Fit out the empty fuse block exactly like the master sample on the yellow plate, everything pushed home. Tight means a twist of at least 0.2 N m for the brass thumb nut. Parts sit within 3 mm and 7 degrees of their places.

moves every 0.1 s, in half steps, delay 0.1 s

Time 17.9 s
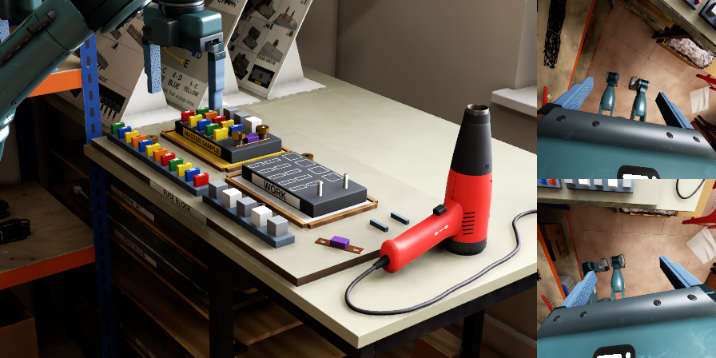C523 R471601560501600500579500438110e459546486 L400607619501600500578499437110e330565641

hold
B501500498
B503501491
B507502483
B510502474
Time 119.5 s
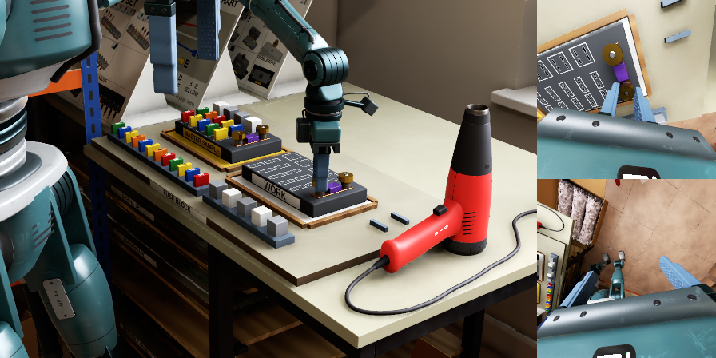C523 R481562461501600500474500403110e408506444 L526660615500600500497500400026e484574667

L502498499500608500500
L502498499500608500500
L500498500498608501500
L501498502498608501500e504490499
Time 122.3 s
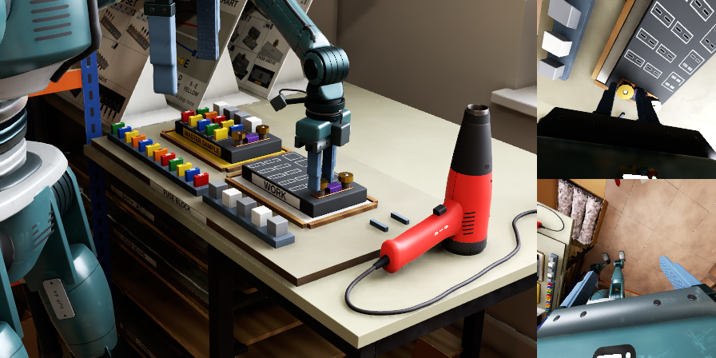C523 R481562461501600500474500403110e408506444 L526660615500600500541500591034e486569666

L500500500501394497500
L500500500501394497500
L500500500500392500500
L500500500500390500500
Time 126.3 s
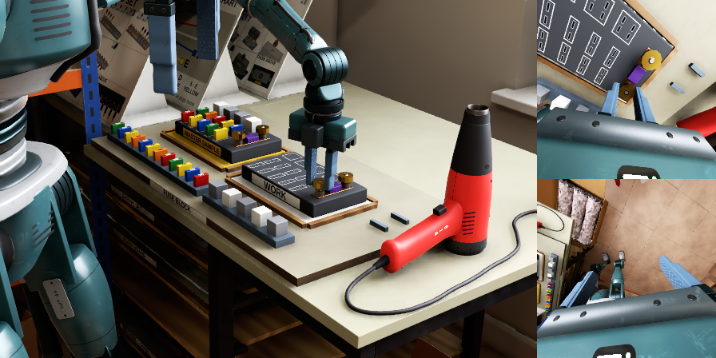C523 R481562461501600500474500403110e408506444 L526660615500600500571500430026e483574667

L503500501500608500500
L503500501500608500500
L503500501498606501500
L503500501498608501500e506490498
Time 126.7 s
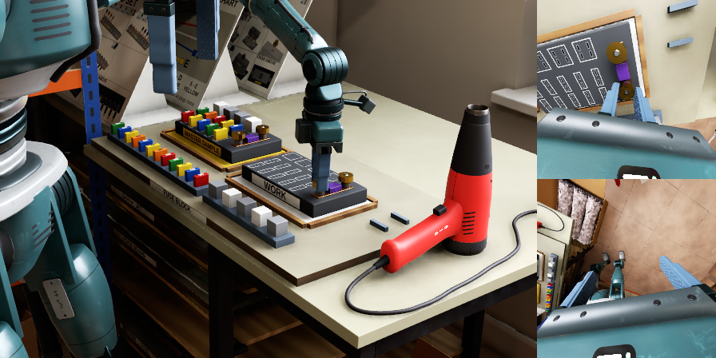C523 R481562461501600500474500403110e408506444 L526660615500600500497500400026e484574667

L502500499500608500500
L502498499500608500500
L502498499498608501500
L502498499498610501500
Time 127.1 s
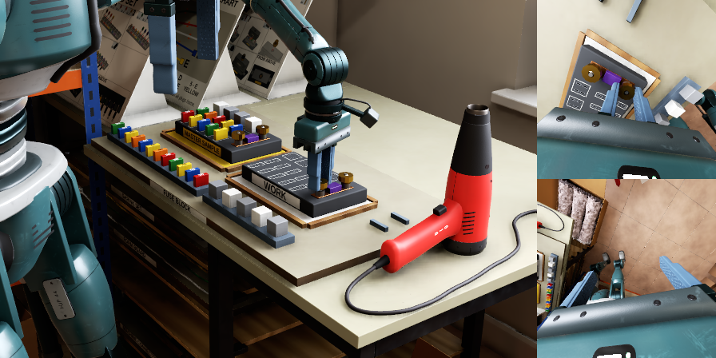C523 R481562461501600500474500403110e408506444 L526660615500600500431500427026e485572667

L502498499498608501500
L502498499498608501500e504490499
L502498499498608501500
L502498499498608501500
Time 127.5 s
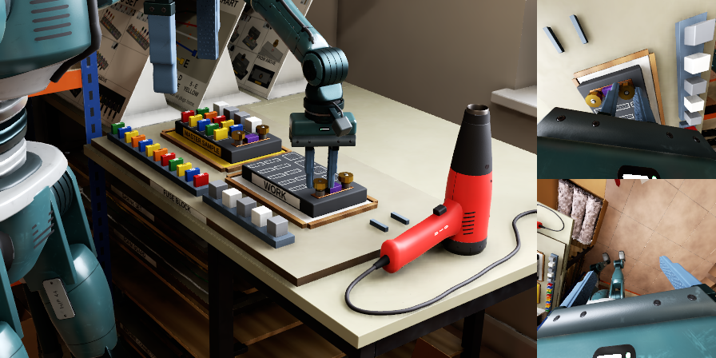C523 R481562461501600500474500403110e408506444 L526660615500600500401500512026e485571667

L500498500499608503500
L501498502499608503500
L501498502498606501500e504490499
L501498502500608500500
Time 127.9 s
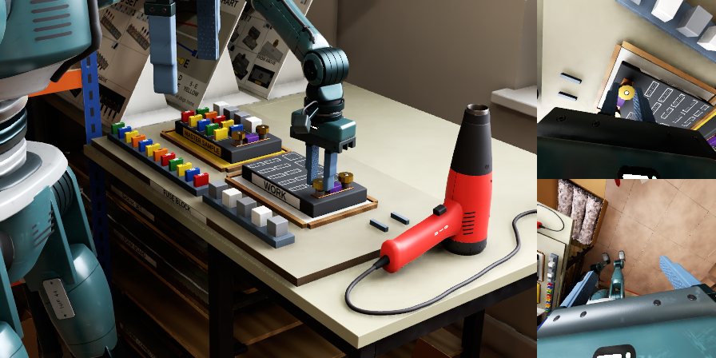C523 R481562461501600500474500403110e408506444 L526660615500600500442500581026e485570666

L501498502500608500500
L501498502500608500500
L501498502500608500500
L501498502498610501500e504490499
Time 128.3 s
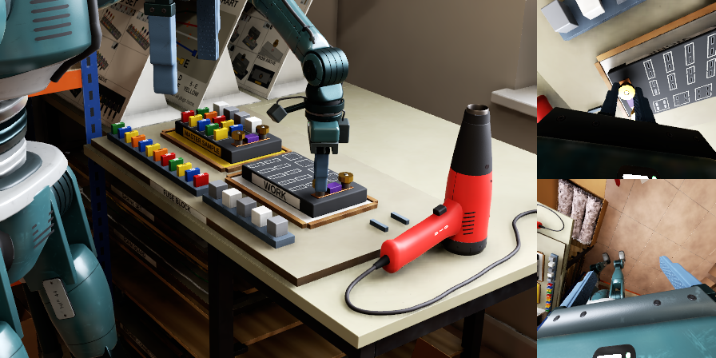C523 R481562461501600500474500403110e408506444 L526660615500600500510500599026e486570666

L501498502499604503500
L501498502500568500500
L501498502500528500500
hold
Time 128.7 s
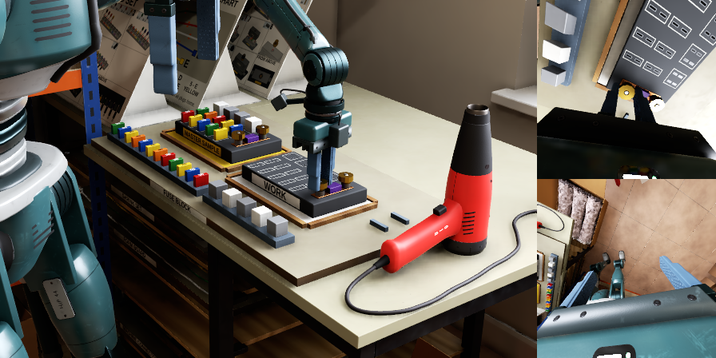C523 R481562461501600500474500403110e408506444 L526660615500600500566500575026e486568666

hold
L501498502500498500510
L501498502500498500508
hold
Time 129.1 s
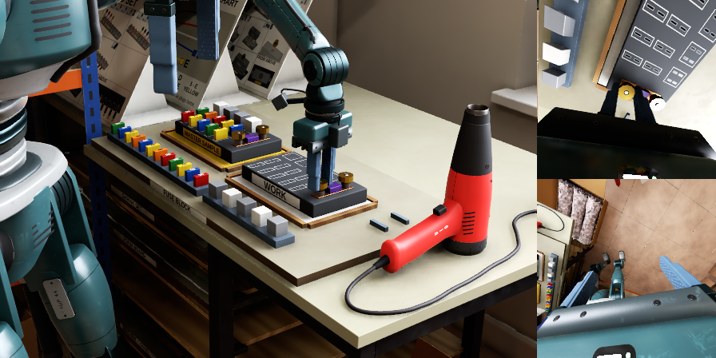C523 R481562461501600500474500403110e408506444 L526660615500600500567500574035e486568666

hold
L500500500500498500500
L500500500500464500500
L500500500502418499500
L498500501502396499500
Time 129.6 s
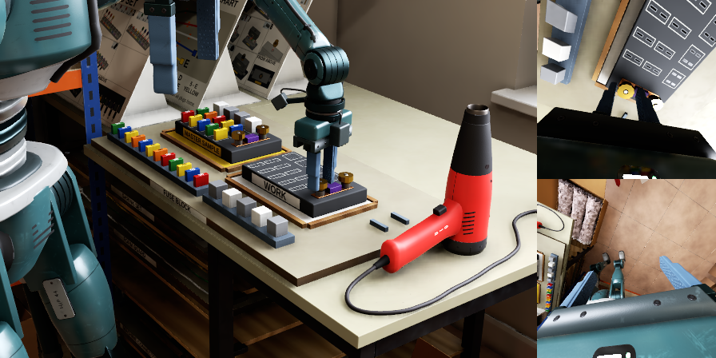C523 R481562461501600500474500403110e408506444 L527659615500600500550500586034e486569666

L498500501502394499500e500500500
L500500500502392499500
L501500497501392497500
L500502500501392497500
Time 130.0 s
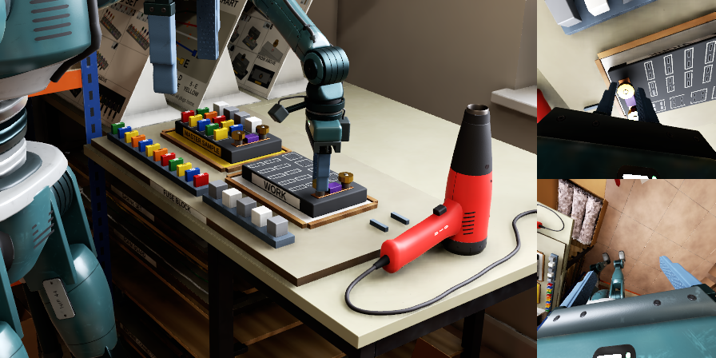C523 R481562461501600500474500403110e408506444 L526659615500600500471500596034e486570666

L500500500500392500500
L500500500500390500500e500500500
L498500501502392499500
L500500500502392499500
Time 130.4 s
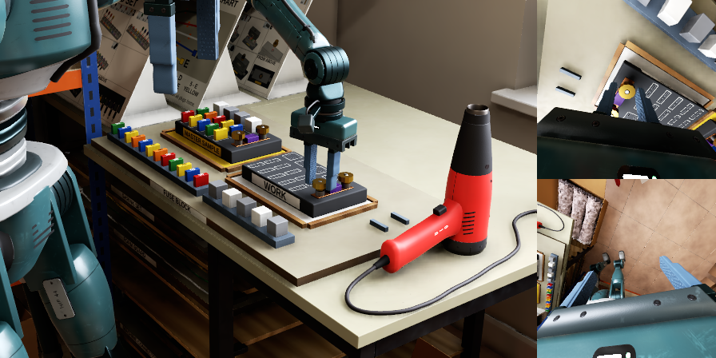C523 R481562461501600500474500403110e408506444 L526660615500600500410500544034e485570667

L500500500502390499500
L500500500502390499500
L499502498502394499500e500500500
L500500500501392497500
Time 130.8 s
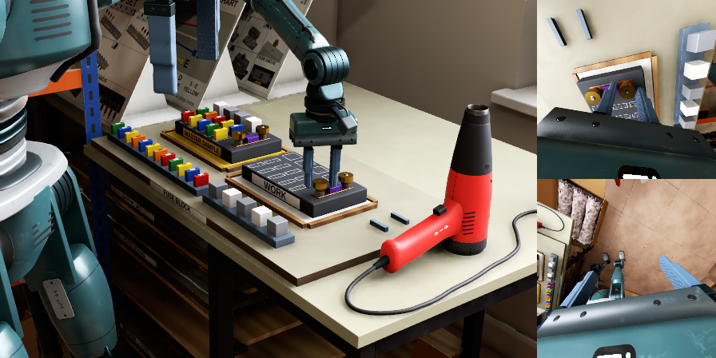C523 R481562461501600500474500403110e408506444 L526660615500600500407500463034e485572667

L500498500499392498500
L500500500500392500500
L500502500502392499500
L500500500502392499500e502498499
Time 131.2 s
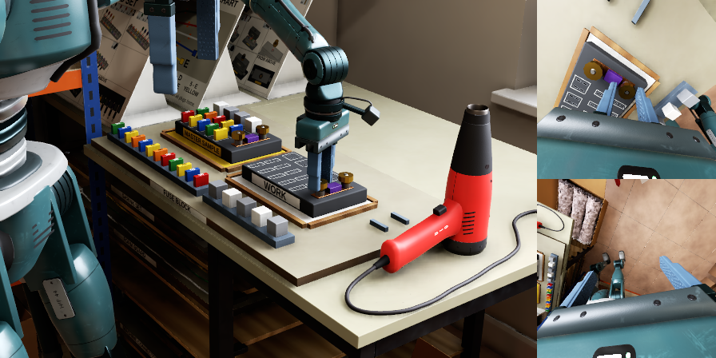C523 R481562461501600500474500403110e408506444 L526659615500600500455500411034e484573667

L499500498500394500500
L499500498500394500500
L498500501502390499500
L500500500502392499500
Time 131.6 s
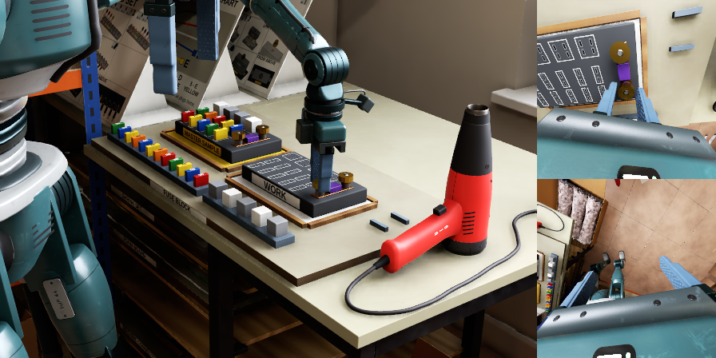C523 R481562461501600500474500403110e408506444 L526660615499600500535500406034e484573667

L500500500502392499500
L500500500502392499500e500500500
L500500500501392497500
L502500499501392497500
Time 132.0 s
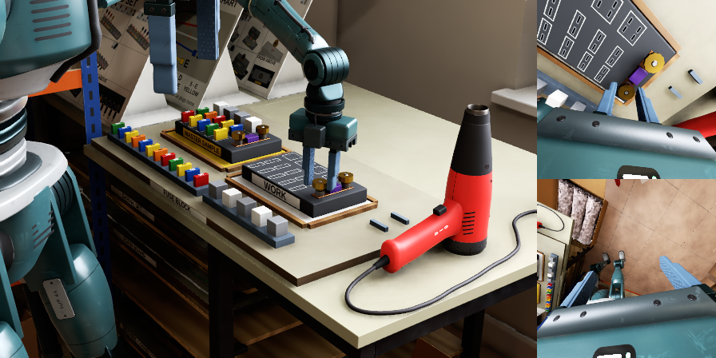C523 R481562461501600500474500403110e408506444 L526659615500600500596500472034e483575667

L500500500502394499500
L500500500500428500500
hold
L500500500500496500500
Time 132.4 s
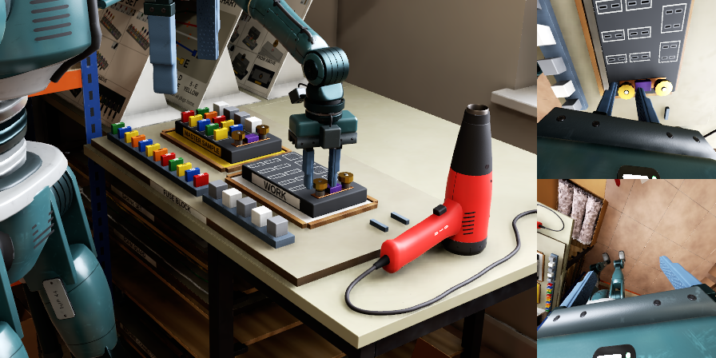C523 R481562461501600500474500403110e408506444 L526659615500600500594500534034e483576668

L500500500500500500466
hold
hold
L500500500
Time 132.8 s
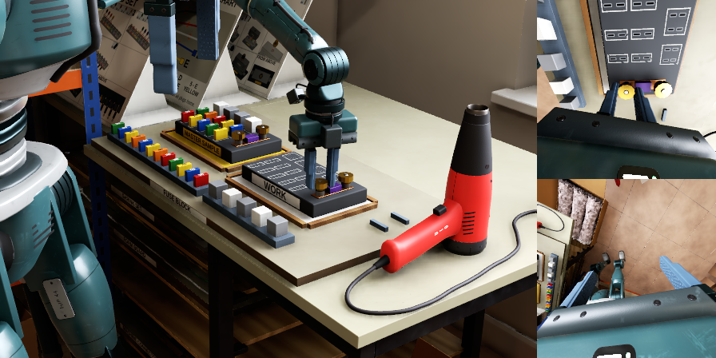C523 R481562461501600500474500403110e408506444 L526659615500600500594500535026e483576668

L500500500500504500500
L500500500500538500500
L500500500500580500500e506490498
L500500500498602501500
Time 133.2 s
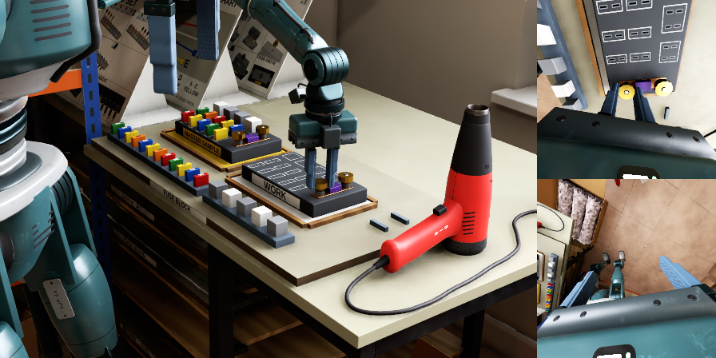C523 R481562461501600500474500403110e408506444 L526659615500600500599500515026e483575667

L500500500498608501500
L500500500498608501500
L501500502498608501500
L501500502498608501500e506492498
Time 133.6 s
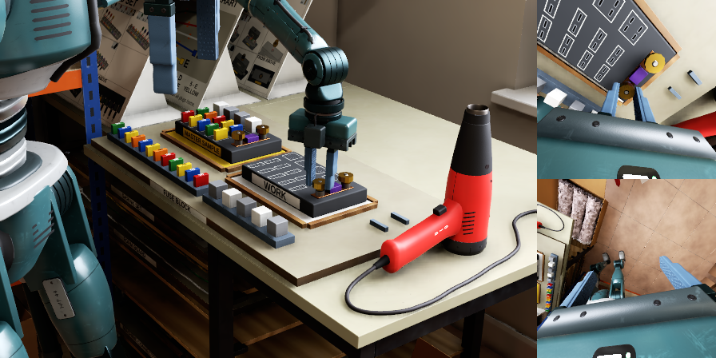C523 R481562461501600500474500403110e408506444 L526660615500600500584500446026e483575667

L503500501500608500500
L503500501500608500500
L503500501500610500500
L503500501498608501500
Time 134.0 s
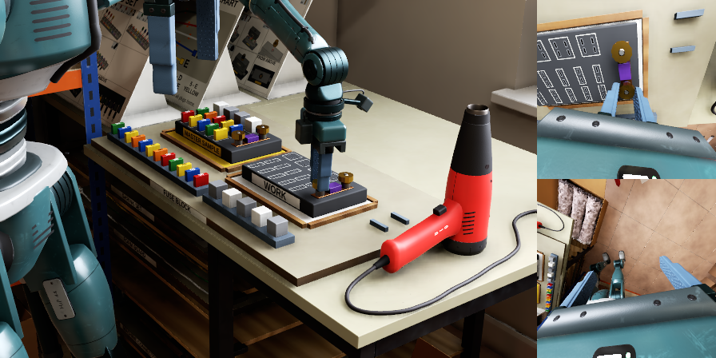C523 R481562461501600500474500403110e408506444 L526660615500600500518500402026e484573667

L502500499498608501500e504490499
L502500499498608501500
L502500499498608501500
L503500501498610501500
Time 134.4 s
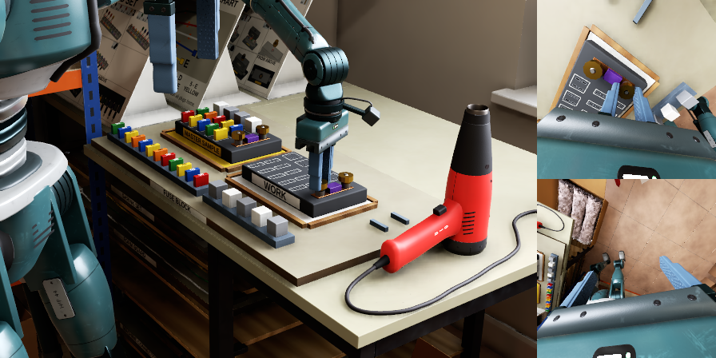C523 R481562461501600500474500403110e408506444 L526660615500600500431500427026e485572667

L503500501498608501500
L501500502500608500500e504492499
L501498502500606500500
L502498499498608501500
